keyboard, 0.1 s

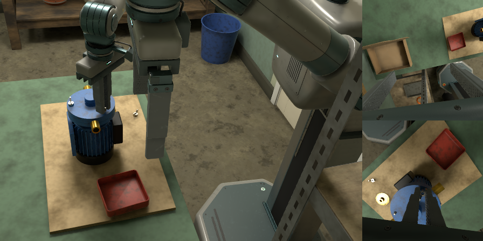R -143 709 830, 0 100 0, -52 0 -85, 13. L -12 387 440, 0 100 0, -20 0 98, 128. Camera 1761, 6 66 74, 100 -9 0

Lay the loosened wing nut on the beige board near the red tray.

R> r6 x13
